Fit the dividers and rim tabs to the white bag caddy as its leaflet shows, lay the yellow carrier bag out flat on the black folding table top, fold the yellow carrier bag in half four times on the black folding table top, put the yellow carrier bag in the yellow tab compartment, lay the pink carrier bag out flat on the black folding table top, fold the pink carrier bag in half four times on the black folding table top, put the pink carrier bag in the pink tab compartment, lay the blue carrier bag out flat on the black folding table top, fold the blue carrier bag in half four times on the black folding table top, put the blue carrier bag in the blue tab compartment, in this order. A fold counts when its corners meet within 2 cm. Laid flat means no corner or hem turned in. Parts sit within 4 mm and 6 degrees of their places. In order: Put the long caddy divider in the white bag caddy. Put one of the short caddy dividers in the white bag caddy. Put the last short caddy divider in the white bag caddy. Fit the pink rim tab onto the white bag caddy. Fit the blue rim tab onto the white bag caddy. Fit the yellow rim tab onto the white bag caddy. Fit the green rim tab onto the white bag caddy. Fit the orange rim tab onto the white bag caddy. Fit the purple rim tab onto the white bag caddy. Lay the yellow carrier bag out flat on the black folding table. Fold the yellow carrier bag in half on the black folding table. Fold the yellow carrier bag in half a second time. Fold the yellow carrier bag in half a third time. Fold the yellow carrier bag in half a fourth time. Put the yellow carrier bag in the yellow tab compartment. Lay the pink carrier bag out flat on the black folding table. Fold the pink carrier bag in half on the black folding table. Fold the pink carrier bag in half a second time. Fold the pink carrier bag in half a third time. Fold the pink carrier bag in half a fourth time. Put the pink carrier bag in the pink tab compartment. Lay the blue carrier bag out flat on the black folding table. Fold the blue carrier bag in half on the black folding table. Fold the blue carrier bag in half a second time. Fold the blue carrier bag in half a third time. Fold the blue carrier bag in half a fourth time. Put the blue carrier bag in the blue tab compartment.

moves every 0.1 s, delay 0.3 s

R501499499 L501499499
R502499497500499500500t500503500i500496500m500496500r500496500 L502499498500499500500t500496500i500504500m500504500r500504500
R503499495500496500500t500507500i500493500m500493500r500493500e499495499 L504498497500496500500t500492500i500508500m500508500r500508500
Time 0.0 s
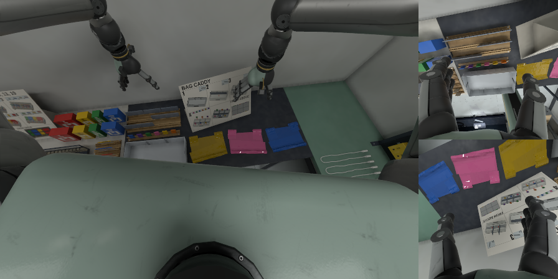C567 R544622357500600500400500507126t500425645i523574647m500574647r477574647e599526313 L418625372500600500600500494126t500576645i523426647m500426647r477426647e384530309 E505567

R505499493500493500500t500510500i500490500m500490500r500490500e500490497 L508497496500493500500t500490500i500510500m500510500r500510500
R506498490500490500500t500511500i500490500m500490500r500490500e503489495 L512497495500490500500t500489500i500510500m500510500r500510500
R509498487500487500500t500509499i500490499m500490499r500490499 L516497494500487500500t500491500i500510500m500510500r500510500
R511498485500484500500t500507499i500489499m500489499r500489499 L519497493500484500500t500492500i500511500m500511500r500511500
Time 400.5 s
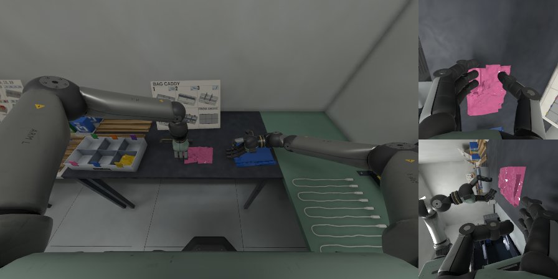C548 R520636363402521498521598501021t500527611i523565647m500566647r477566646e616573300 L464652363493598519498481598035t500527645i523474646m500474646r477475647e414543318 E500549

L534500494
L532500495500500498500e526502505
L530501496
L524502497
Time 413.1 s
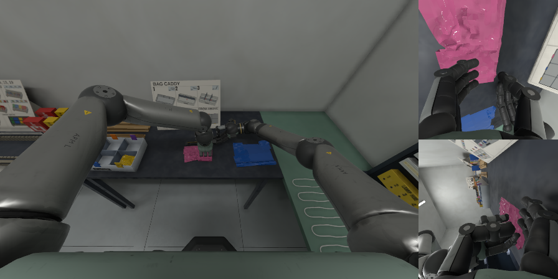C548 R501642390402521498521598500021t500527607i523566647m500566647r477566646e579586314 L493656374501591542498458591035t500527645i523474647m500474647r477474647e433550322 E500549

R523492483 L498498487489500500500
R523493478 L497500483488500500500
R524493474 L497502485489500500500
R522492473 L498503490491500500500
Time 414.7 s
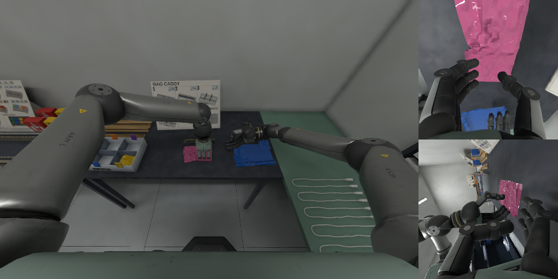C548 R520635377402520498520598500021t500527611i523566647m500566647r477566646e606576306 L492655366501598519498481598035t500527645i523475647m500474647r477475647e432549322 E500549

L468501499
R500499498 L486505499
L497511499
L499515499
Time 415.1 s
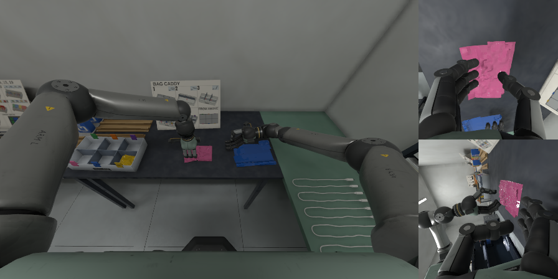C548 R520635377402521498521598500021t500527611i523566647m500566647r477566646e607576306 L474653366502598519498481598035t500527645i523475647m500474647r477475647e417546319 E500549

L500513499
L499508498
L499496498
L499485499
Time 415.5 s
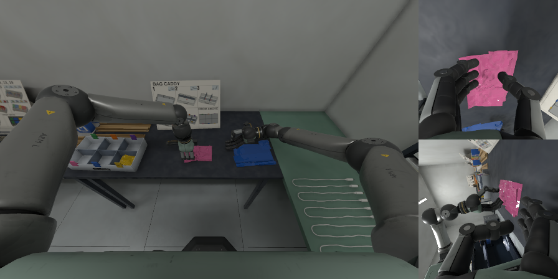C548 R520635377402521498521598500021t500527611i523566647m500566647r477566646e606576306 L470658366502598519498481598035t500527645i523475647m500474647r477475647e414548318 E500549

L500484500500497500500
L500489500500493500500
L501493501500488501500
L503496502500484501500
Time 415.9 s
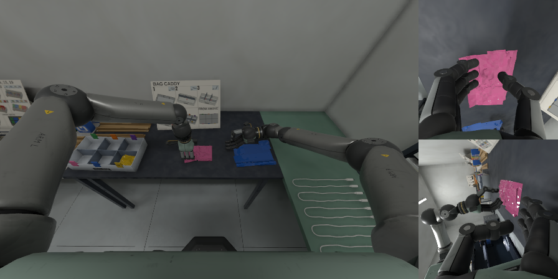C548 R520635377402521498521598500021t500527611i523566647m500566647r477566646e607576306 L470657366502598519498481598035t500527645i523475647m500474647r477475647e414548318 E500549

L503499503500482500500
L504499504500482500500
L505499505500482501500
L506499506500483501500
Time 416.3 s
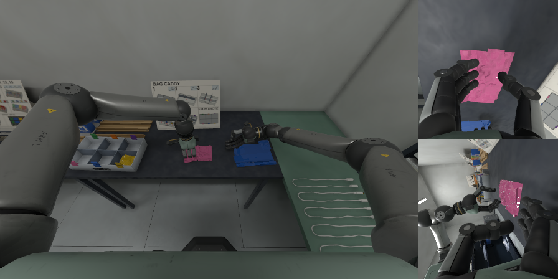C548 R520635377402521498521598500021t500527611i523566647m500566647r477566646e607576306 L471653367497598519478481596035t500527645i523475647m500474647r477475647e417547319 E500549

L507499508500483500500
L508499508500482500500e524505505
L508499509500482501500e528504504
L508498509500484501500
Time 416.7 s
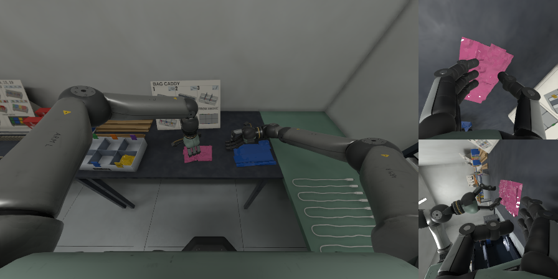C548 R520635377402521498521598500021t500527611i523566647m500566647r477566646e607576306 L474653370492598517453481586035t500527645i523475647m500474647r477475647e423550321 E500549

L505499505500491500500
hold
hold
hold
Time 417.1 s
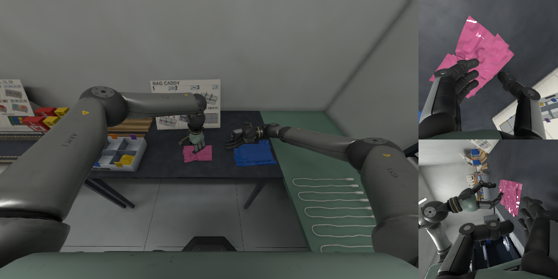C548 R520635377402521498521598500021t500527611i523566647m500566647r477566646e607576305 L477652374487598514434481572035t500527645i523475647m500474647r477475647e433551322 E500549

hold
hold
L499503499500499500500
L499508499500498500500
L498510499500497500500
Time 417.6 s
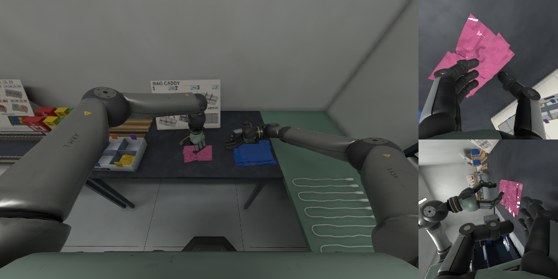C548 R520634377402521498521598500021t500527611i523566647m500566647r477566646e607576306 L477653375487598514433481572035t500527645i523475647m500474647r477475647e434551322 E500549

L499510498
L499511498500498500500
L499509499501498500500
L499505499
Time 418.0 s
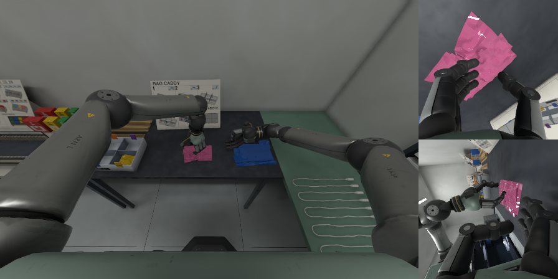C548 R520635377402521498521598500021t500527611i523566647m500566647r477566646e607576306 L477656375487598513431481570035t500527645i523475647m500474647r477475647e435553322 E500549

L499501498500499500500
Li500499500
L499501499
Lr500499500
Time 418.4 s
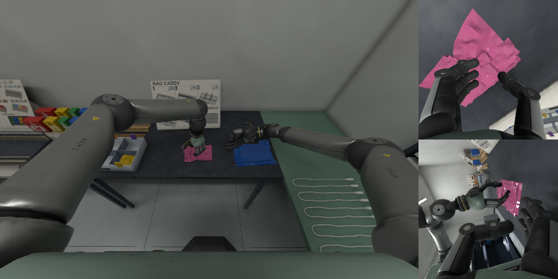C548 R520635377402521498521598500021t500527611i523566647m500566647r477566646e607576306 L477659375486598513430481568035t500527645i523475647m500475647r477475647e436556322 E500549

hold
Li500499499
hold
Li500499500
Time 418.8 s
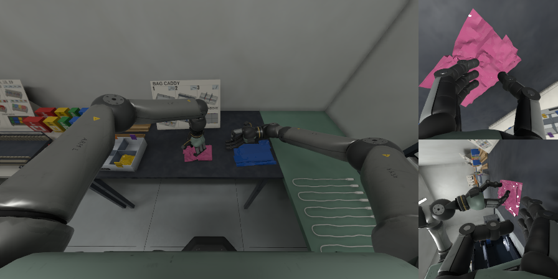C548 R520635377402521498521598500021t500527611i523566647m500566647r477566646e607576306 L477659375486598513429481568035t500527645i523475647m500475647r477475646e436556322 E500549

L499500498500502500500r500498500
L499499497500505500500
L500499495500509500500i500501500
L501499493500513500500r500499501
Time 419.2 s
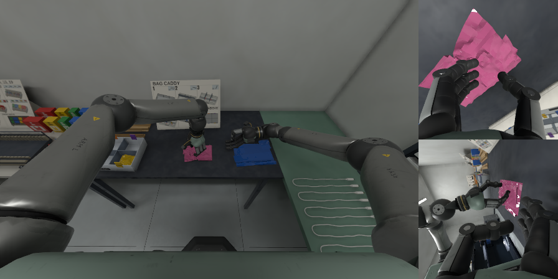C548 R520635377402521498521598500021t500527611i523566647m500566647r477566646e607576306 L477659375486598513429481568035t500527645i523474646m500475646r477475646e436556322 E500549

L501500492501516500500
L501500493501517500500
L502500493500518500500
L502501492500518500500
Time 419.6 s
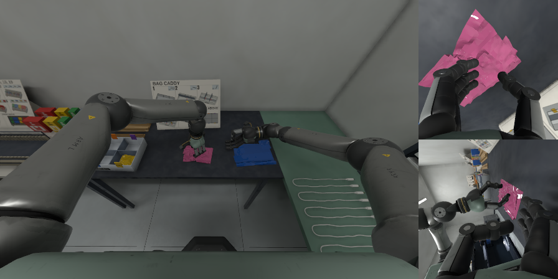C548 R520635377402521498521598500021t500527611i523566647m500566647r477566646e607576306 L478659373488598514439481577035t500527645i523474646m500475647r477474646e434555322 E500549

L502501492500517500500
L502500492500517500500
L501500492500517500500r500497501
L501501492500517500500m500498500
